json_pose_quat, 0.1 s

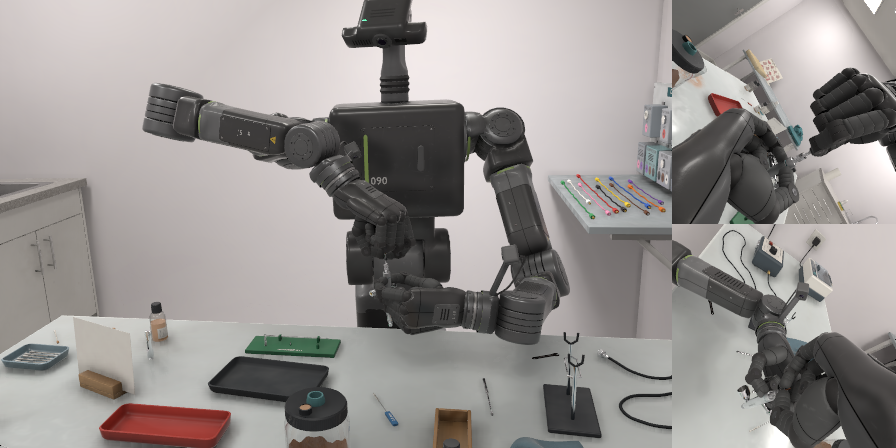R 442 -40 204, 2 6 -100, 43 90 6, 0, tips 18 36 106, 19 53 108, 7 44 64, -10 41 58, -21 40 53. L 433 -49 172, -67 -72 18, -73 68 0, 0, tips 18 -35 106, 19 -55 108, 7 -45 63, -10 -43 56, -22 -42 51. Base. Camera 1378 -69 502, -97 -5 -24, -4 100 -4
{"right": {"position": [0.442, -0.040, 0.204], "rotation": [0.004, 0.219, 0.975, 0.032], "gripper": 0.000, "thumb": [0.018, 0.036, 0.106], "index": [0.019, 0.053, 0.108], "middle": [0.007, 0.044, 0.064], "ring": [-0.010, 0.041, 0.058], "little": [-0.021, 0.040, 0.053]}, "left": {"position": [0.433, -0.049, 0.172], "rotation": [0.704, 0.257, -0.587, 0.307], "gripper": 0.000, "thumb": [0.018, -0.035, 0.106], "index": [0.019, -0.055, 0.108], "middle": [0.007, -0.045, 0.063], "ring": [-0.010, -0.043, 0.056], "little": [-0.022, -0.042, 0.051]}, "base": [0.000, 0.000, 0.000]}

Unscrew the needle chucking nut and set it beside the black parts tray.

{"right": {"position": [0.441, -0.040, 0.203], "rotation": [-0.002, 0.062, 0.998, 0.034], "thumb": [0.018, 0.041, 0.104], "index": [0.020, 0.048, 0.105], "middle": [0.007, 0.044, 0.063], "ring": [-0.010, 0.042, 0.057], "little": [-0.021, 0.041, 0.052]}, "left": {"position": [0.434, -0.049, 0.173], "rotation": [0.704, 0.256, -0.587, 0.307], "thumb": [0.020, -0.055, 0.094], "index": [0.024, -0.034, 0.089], "ring": [-0.010, -0.042, 0.057]}}
